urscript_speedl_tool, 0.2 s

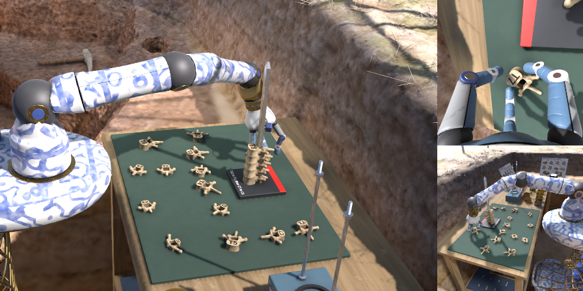R 214 1074 1759, 33 94 -9, -91 34 24, 46, tips 0 -22 147, 30 17 147, -31 18 147. Base. Camera 1110, 3 52 86, 100 -6 0

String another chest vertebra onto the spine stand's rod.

speedl(in_tool([-0.002, 0.010, 0.028, 0.00, 0.00, 0.00]), a=5)
rq_move(189)
set_thumb([0.000, 0.015, 0.000])
set_index([-0.011, -0.009, 0.000])
set_middle([0.014, -0.005, 0.000])
set_base([0.000, 0.000, 0.00])
